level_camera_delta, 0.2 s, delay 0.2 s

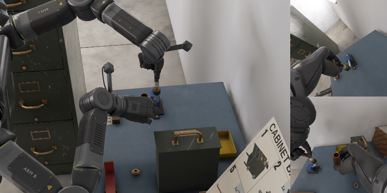R -31 955 1126, 12 70 71, 98 0 -17, 20, tips 15 29 125, 21 64 125, 4 64 125, -12 59 122, -28 61 110. L 8 975 1302, 0 100 0, 13 0 -99, 1, tips 14 -36 124, 16 -58 125, 6 -45 63, -10 -43 56, -22 -42 51. Base. Camera 1185, -2 63 77, 100 3 0

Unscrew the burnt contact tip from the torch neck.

R500500500500500500485t502516495i500489497m500495498r500500500 L501499499499452501499t504487496i502510496m500501500r500500500l500500500 B500500500
